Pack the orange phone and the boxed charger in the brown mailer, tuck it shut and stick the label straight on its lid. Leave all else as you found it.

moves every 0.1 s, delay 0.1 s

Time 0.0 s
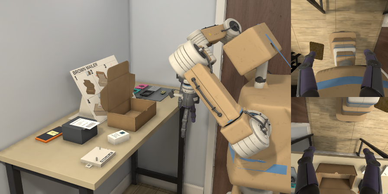C519 R546631602500600500462500408126t500426646i500574647e598554624 L543636540500600500538500592126t500575646i500426647e534556485

R501499499 L501499499
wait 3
Re497498501 Le497498501
R501499499
Re496497502 L501500499e496497502
Re496496502 Le496496502
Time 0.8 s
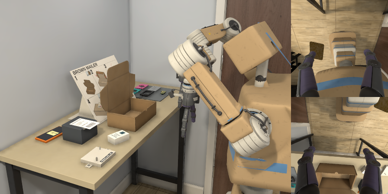C519 R546630602500600500462500408126t500426646i500574647e597553625 L543636540500600500538500592126t500575646i500426647e534555486

Re495495503 Le496495503
Re495495503 Le495496503
Re495495503 L500499499e495495503
Re495494503 Le495494503
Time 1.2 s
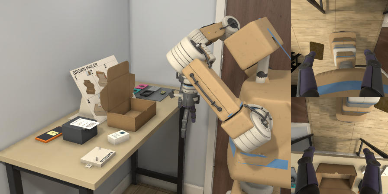C519 R546631602500600500462500408126t500426646i500574647e596551626 L543636540500600500538500592126t500575646i500426647e532553487

Re495493503 Le495494504
R501499499e494493503 Le495494504
Re494493503 Le495493504
Re493492503 Le495493505
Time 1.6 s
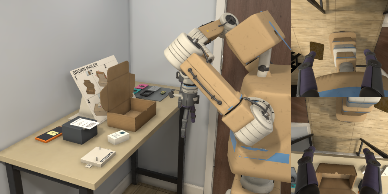C519 R546631602500600500462500408126t500426646i500574647e594548627 L543636540500600500538500592126t500575646i500426647e530550488

Re493491503 Le495492505
Re492491503 Le495492505
Re492491503 L501499499e494492506
R501499499e492491503 Le494492506
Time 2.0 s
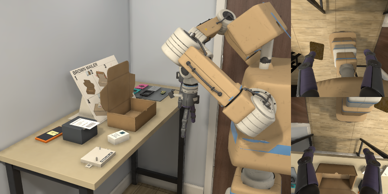C519 R546631602500600500461500408126t500426646i500574647e592544629 L543636540500600500538500592126t500575646i500426647e529547490

Re492491502 Le495492506
Re492492502 Le495492506
Re492492502 Le495492506
Re492491502 Le495493506
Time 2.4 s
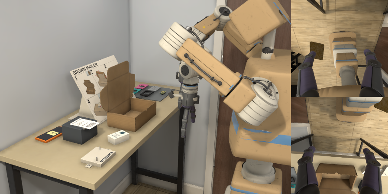C519 R546631602500600500461500408126t500426646i500574647e589539630 L543636540500600500538500592126t500575646i500426647e527543493

Re492492501 Le496493506
Re492493501 Le496493506
Re492493501 L501499499e496494506
Re492492501 Le496494506
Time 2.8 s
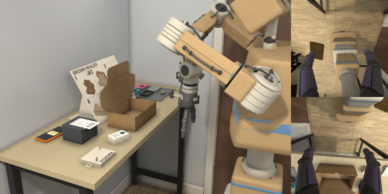C519 R546631602500600500462500408126t500426646i500574647e586535631 L543636540500600500538500592126t500575646i500426647e525540496

Re492493500 Le497494506
Re492493500 Le497494506
Re492493500 Le497494505
Re492493500 Le497494505
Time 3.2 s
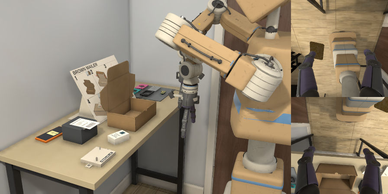C519 R546631602500600500461500408126t500426646i500574647e583532631 L543636540500600499538500592126t500575646i500426647e524537499

Re492494500 Le497494505
Re492494499 Le498495505
Re493494499 Le498495505
Re493494499 Le498495504
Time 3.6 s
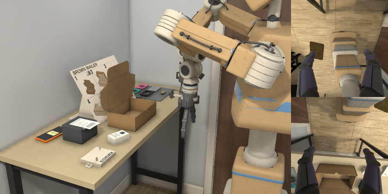C519 R546631602500600500462500408126t500426646i500574647e580529631 L543636540500600499539500592126t500575646i500426647e523534501

Re493495499 Le498495504
Re493495499 Le499495504
Re493494498 Le499495504
Re494495498 Le499495504
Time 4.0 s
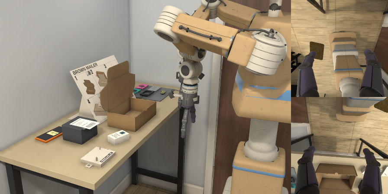C519 R546631602500600500462500408126t500426646i500574647e577526631 L543636540500600499539500592126t500575646i500426647e523532503

Re494495498 Le500495503
Re495495498 Le500495503
Re495496498 Le500496503
Re495496497 Le500496502
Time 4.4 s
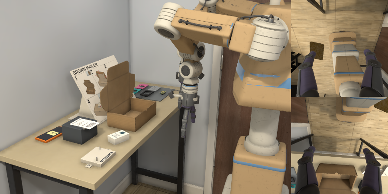C519 R546631602500600500462500408126t500426646i500574647e574523630 L543636540500600500539500592126t500575646i500426647e523529505

Re496496497 Le500496503
Re496496497 L501498498e501496502
Re497496498 Le502496502
Re497497497 Le502496502
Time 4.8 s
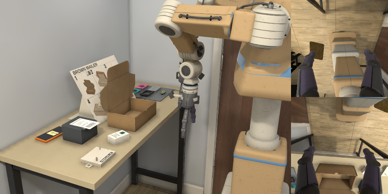C519 R546631602500600500462500408126t500426646i500574647e573521629 L543636540500600500538500592126t500575646i500426647e523528507

R501498498e498498497 Le502498502
Re498498498 Le501499501
Re498498498 Le501498500
hold
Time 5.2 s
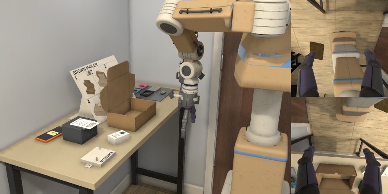C519 R546631602500600500462500408126t500426646i500574647e572520628 L543636540500600500538500592126t500575646i500426647e524526508

Re499498498 L501498499e501497500
Re499498498 Le501497500
R501497499
Re499499498 Le501499500
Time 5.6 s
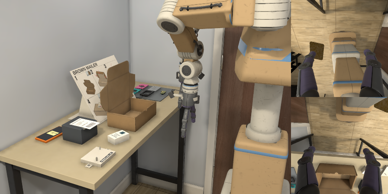C519 R546631602500600500461500408126t500426646i500574647e571519627 L543636540500600500538500592126t500575646i500426647e525525508

hold
hold
hold
hold
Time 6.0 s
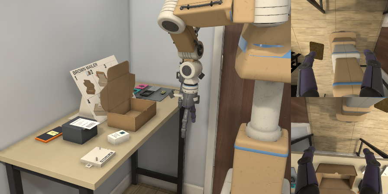C519 R546631602500600500462500408126t500426646i500574647e571518627 L544636540500600500539500592126t500575646i500426647e525525508

hold
Rt500499500i500501500
Rt500494497i500507497
Rt500484490i500516491
Rt500477483i500523485
Rt500478483i500523484
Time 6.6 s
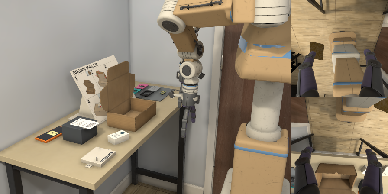C519 R546631602500600500462500408126t500415640i500583642e571518627 L543636540500600500538500592126t500575646i500426647e525525508

Rt500487489
Rt500495495
hold
hold
B501500501
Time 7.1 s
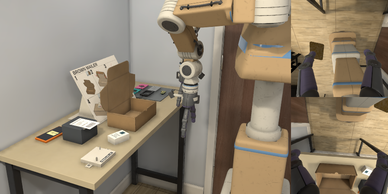C519 R546631602500600500461500408126t500398626i500602629e571518627 L543636540500600500538500592126t500575646i500426647e525525508

B503501506
B507502513
B512504522
B517506531
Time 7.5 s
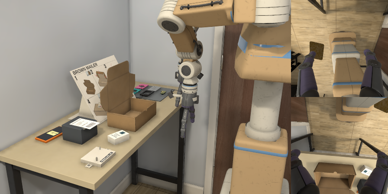C519 R543631601500600500463500407126t500398626i500602629e568518626 L542636539500600500537500593126t500575646i500426647e524525507

B521507538
B525508545
B529510551
B533512559
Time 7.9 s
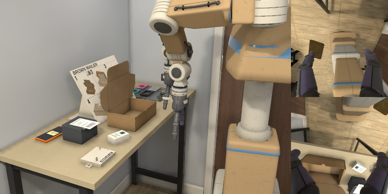C519 R525631593500600500474500403126t500398626i500602629e547518621 L531636531500600500526500597126t500575646i500426647e517525497

B534512563
B537513567
B539514571
B540515572
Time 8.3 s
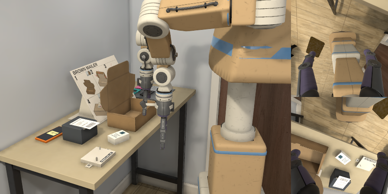C519 R498631576500600500493500400126t500398626i500602629e514518607 L515636516500600500507500600126t500575646i500426647e508525480

B542516576
B541515575
B541515575
B540515574
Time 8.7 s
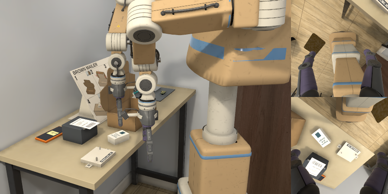C519 R471631549500600500515500401126t500398626i500602629e480518583 L501636494500600500485500599126t500575646i500426647e502525458

B539514571
B537514567
B534513562
B531511556
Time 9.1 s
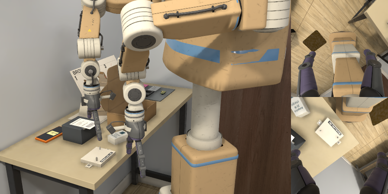C519 R451631518500600500536500407126t500398626i500602629e452518553 L492636471500600500464500593126t500575646i500426647e501525435

B528509551
B524508544
B521507537
B516505529
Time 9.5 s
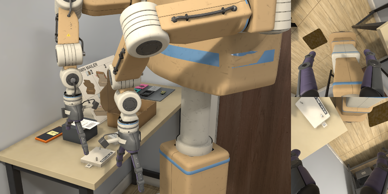C519 R441631494500600500550500413126t500398626i500602629e437518529 L489636454500600500450500587126t500575646i500426647e503525420

B511504521
B507502512
hold
hold
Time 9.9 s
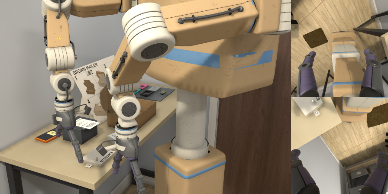C519 R438631482500600500555500417126t500398626i500602629e431518518 L488636446500600500445500583126t500575646i500426647e505525413

hold
hold
hold
R489503520501507500500t500504503i500496503e490511524 L496489485506490502500t500497500i500504500e512502467
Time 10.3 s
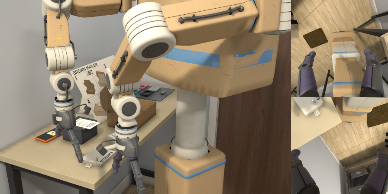C519 R438631483500600500555500417126t500398626i500602629e431518518 L488636446500600500445500583126t500575646i500426647e505525413

R477507542501513500500t500505505i500494504e482522549 L492480471511480505500t500488500i500512500e528503436
R472510551501515500500t500505504e484526559 L490476465514476507500t500488500i500512500e536500433
R472510553502516501500t500505504i500495503e491524558 L490476464514475507500t500490500i500511500
R473509554502516502500i500496503e496516550 L491476464514475507500t500493500i500511500
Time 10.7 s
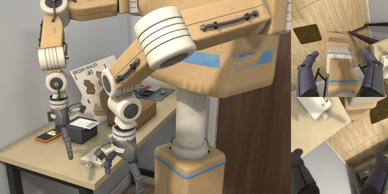C519 R428634500501600502539501408126t500403631i500597632e425528541 L484628435491599514424484563109t500563646i500438647e518524387

R474508551502514503500t500511507i500484509 L493477465514476508500t500494500i500511500
R474508552502515503500t500503502i500494503 L493476464514475509500t500495500i500511500
R475508552501515503500t500511506i500482509 L494477463513476509500t500494500i500511500
R476507552501515503500t500495498i500507496e506506537 L494477464513476509500t500493500i500511500
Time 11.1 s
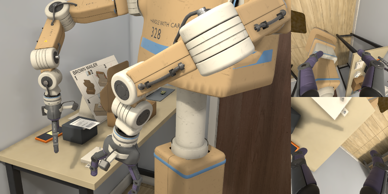C519 R417638519498600504520504402126t500411636i500586639e425529555 L480619422474593526411467532091t500556646i500449647e533523374

R476507553501515504500i500508495 L494478465513476509500t500492500i500511500
R477507555501516504500t500493496 L494478465514476509500t500492500i500512500
R479507553501516504500 L494478466513477510500t500492500i500510500
R480508553501516505500 L495477466513477510500t500492500i500505500
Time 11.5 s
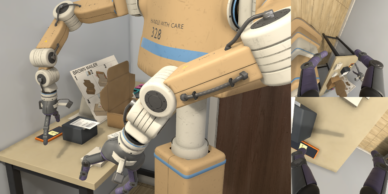C519 R406642543495600506497506400126t500407634i500591635e428531571 L477610406452583530412453491069t500548646i500461647e554523364

R481509555501517506500 L495477465513477511500t500492500i500503500
R483509554500518506500 L495478465513477511500t500490500
R485509555499519507500 L496478465513477511500t500493499i500513497
R487509555499520508500e509507515 L496477466513478511500t500496500i500501500
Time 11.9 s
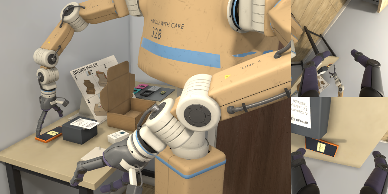C519 R397646566490599509471506405126t500407633i500593634e432534581 L473600391431569524430446453054t500537646i500467647e570525362

R488508552499519508500e508507511 L496477466513478511500t500498500i500499500
R493505533499511506500e505505506 L496478465513478511500
L497479467513479511500
L499486480508487508500
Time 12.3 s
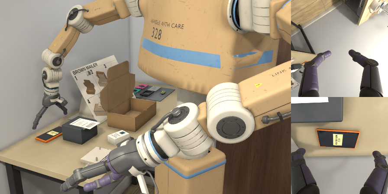C519 R391650587483598511448500415126t500407633i500593634e436536586 L471590376416553510459449424047t500533646i500469647e580527362

R502498499500500500500 L500495493
hold
L501499501
hold
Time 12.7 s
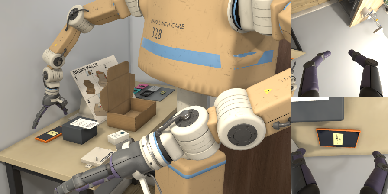C519 R391650587482598511448500415126t500407633i500593634e436536586 L470587370412547504471452417047t500533646i500468647e582528362

hold
R502497499 L503498500
L503497500
hold
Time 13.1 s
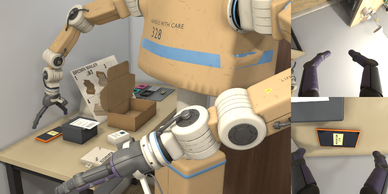C519 R391650587482598511448500415126t500407633i500593634e436536587 L470587370412547504471452417047t500533646i500468647e583528362

hold
hold
R503511500
R504523501500501500500
R503526500
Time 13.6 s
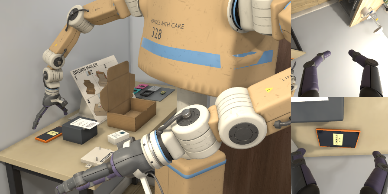C519 R392652587482598511448500415126t500407633i500593634e436537586 L470586370412547504471452417047t500533646i500468647e583528362

R503524501
R502520501
R502516500 L502499501
R502508499
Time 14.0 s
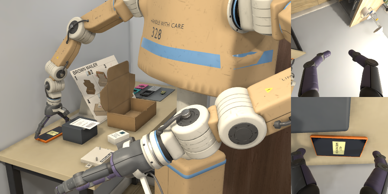C519 R392663587483598511447500415126t500407633i500593634e437548579 L470586370412547504471452417047t500533646i500468647e583528362

hold
hold
R501498501
hold
Rt500512509i500488509
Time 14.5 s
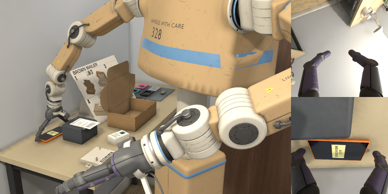C519 R392666587483598511447500415126t500407633i500593634e438551577 L470586370412547504471452417047t500533646i500468647e583528362

hold
Rt500512509i500488508
Rt500503501i500494502
Rt500510503i500482506
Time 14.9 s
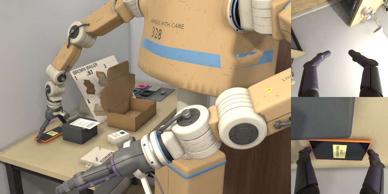C519 R392666587483598511447500415126t500418642i500582642e438551577 L470586370412547504471452417047t500533646i500468647e583528362

Rt500523507i500463509
Rt500533509i500449508
Rt500532508
Rt500534509i500448508
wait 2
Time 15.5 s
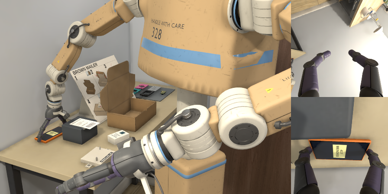C519 R392665587483598511447500415126t500420642i500580643e437550577 L470586370412547504471452417047t500533646i500468647e583528362

Rt500534508
hold
R501492501
R502478501
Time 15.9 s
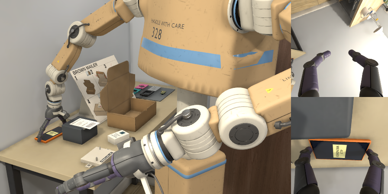C519 R393665587483598511447500415126t500420643i500580643e437550577 L470586370412547504471452417047t500533646i500468647e583528362

R506462502499499500500
R514449504497496499500
R527449501494496499500
R541459494493497499500t500532508i500449508
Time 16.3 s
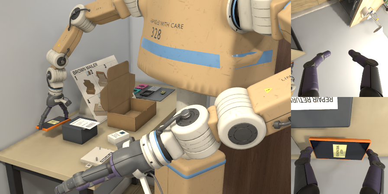C519 R396648588483598508450498414126t500420643i500580643e438536590 L470586370412547504471452417047t500533646i500468647e583528362

R551471488493499499500
R557482484492500500500
R560490482492501500500t500531507i500451508
R562495482493502499500t500530507i500452508
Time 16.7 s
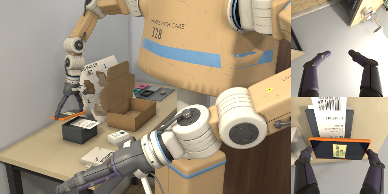C519 R418638582482598497451489414126t500420643i500580643e450523607 L470586370412547504471452417047t500533646i500468647e583528362

R561497486494502499500i500453508
R562499493494503499500t500529507
R559499507t500527507i500457508
R554499523500501498500t500524507i500462509e507491505 Le499501500
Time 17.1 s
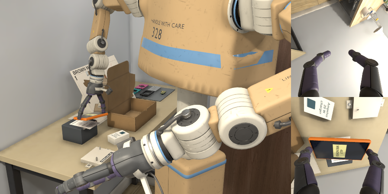C519 R444638578483598490447483417126t500420643i500580643e458520613 L470586370412547504471452417047t500533646i500468647e583528362

R548500536503500498500t500522507i500466509e503493503
R541501545505499499500t500520506i500468508e500496500 Le497497499
R535501551505498500500t500518506i500471508e498502499
R533502553506497501500t500526507i500461508e497510498
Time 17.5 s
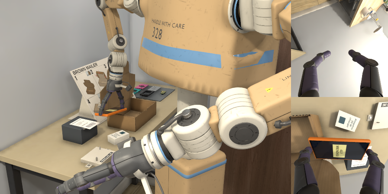C519 R463639595485599496448488416126t500419642i500580643e460517614 L470586370412547504471452417047t500533646i500468647e582527362

R533504553506496502500t500531508i500453508
R533505553506496502500t500534508i500449507
R532505553507496502500t500537509i500445507e508528501
R532507553508496502500
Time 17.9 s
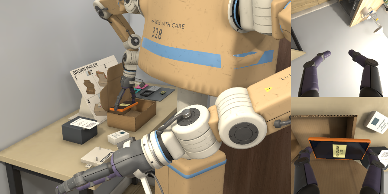C519 R477641618483599503453494412126t500420642i500579643e459524613 L470586370412547504471452417047t500533646i500468647e582527362

R527505541506497502500
R513502519503498501500t500536508i500447507
Rt500487496i500517496
R500500499t500472494
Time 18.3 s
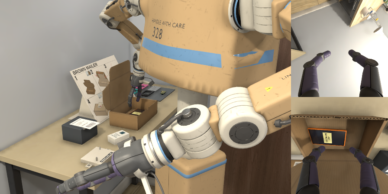C519 R485643632481598508457499410071t500449651i500537652e464534614 L470586370412547504471452417047t500533646i500468647e582527362

Ri500539494
hold
Rt500497499
Rt500499500
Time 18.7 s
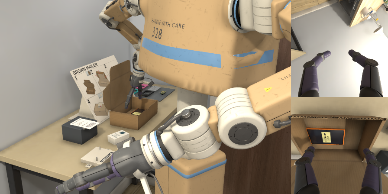C519 R485643632481598509457500410126t500424645i500575646e464534614 L470586370412547504471452417047t500533646i500468647e582527362

hold
hold
R502498504501486498500t500513501i500489501
R503498508502471495500t500514501
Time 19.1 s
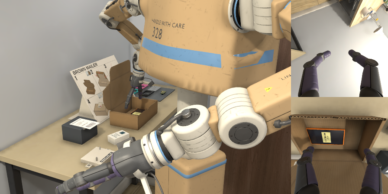C519 R485643632482598508459500409126t500423645i500575646e464534614 L470586370412547504471452417047t500533646i500468647e582527362

R504498510502465494500t500513500i500487500
R505497510501465494500t500508500i500489500
R505497510501465495500t500506500i500489500
R504497509501466495500t500505500i500495500
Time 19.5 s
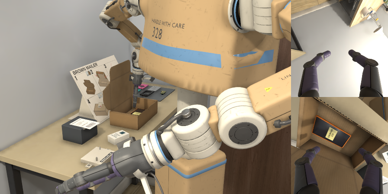C519 R486643636487599503509504400102t500440646i500559647e464534614 L470586370412547504471452417047t500533646i500468647e582527362

R505497510501465495500t500505500i500496500e502496502
R505497510501466495500t500499501i500493501
R505499510501466496500t500510501i500476499
R504501510501465496500t500502500i500499500
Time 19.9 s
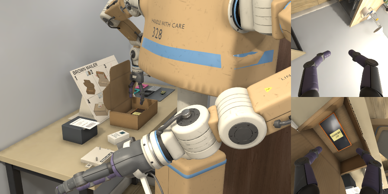C519 R488642640495600499563502422086t500445647i500548647e465533615 L470586370412547504471452417047t500533646i500468647e582527362

R504504510502465496500t500511499i500489499
R503505510502467497500t500497499i500512500
R502503506501480498500
R501500502
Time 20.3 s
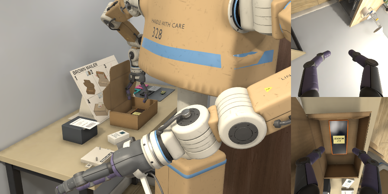C519 R489644644500600500589500455079t500450646i500545647e466535614 L470586370412547504471452417047t500533646i500468647e582527362

R501499500500499500500
hold
R501501500
R501510501
